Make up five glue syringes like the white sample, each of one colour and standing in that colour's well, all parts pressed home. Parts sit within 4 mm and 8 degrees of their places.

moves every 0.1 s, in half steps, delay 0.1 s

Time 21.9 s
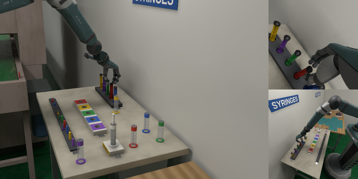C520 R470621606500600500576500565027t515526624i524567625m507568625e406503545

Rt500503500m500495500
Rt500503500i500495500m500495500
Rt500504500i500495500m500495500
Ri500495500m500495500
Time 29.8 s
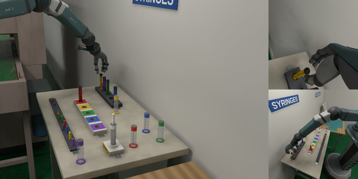C520 R451617647500600500558500581035t515522624i524572625m507572626e395516561

R501502498t500504500i500495500m500494500
R500512500
R502524501t500504500i500495500m500494500
R502524501t500504500i500495500m500494500
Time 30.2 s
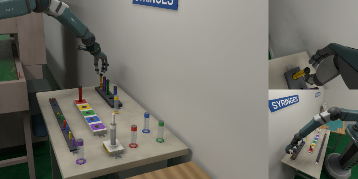C520 R452618647500600500558500581029t516524624i524568625m507568626e395517561

R502518501i500495500m500494500
R500508500t499504500i500495500m500494500
Rt499504500i500495500m500494500
Rt500504500i500495500m500494500
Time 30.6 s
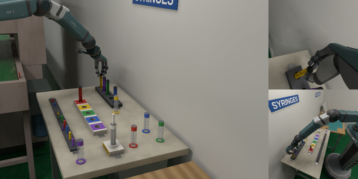C520 R452622647500600500558500581019t515528624i524563626m507561626e395521562

Rt500499500i500494500m500499499
Rt500499500i500494500
Rt500506499i500498499m499496498
Rt501517495i499495497m499491497
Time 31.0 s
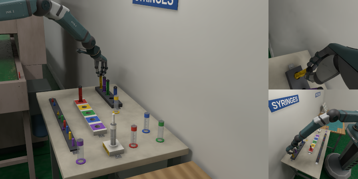C520 R452622647500600500558500581015t515528625i524557626m507558625e395520562

Rt502519495m499491497
R500498500t502520494i498492497m500491496
R500478500
R500454500i498491497m499490496
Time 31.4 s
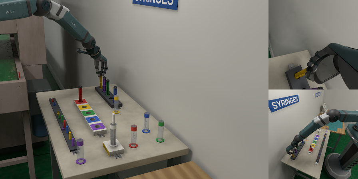C520 R452622647500600500558500581011t515531624i524558625m506556625e395520562

R499424496
R497408489
R495402476500502500500
R491412458t502519493m500490495
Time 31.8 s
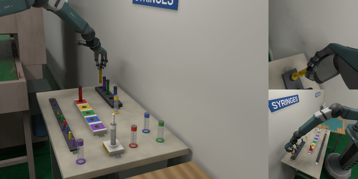C520 R452608646500600500559500581011t515531624i524558625m505556625e394509560

R488438434500504500500
R485468415499506502500t502522492i498489496m500489494
R482490403499508502500t502524491i497488495m500488493
R481500399499508502500t502525491i497487495m500487493
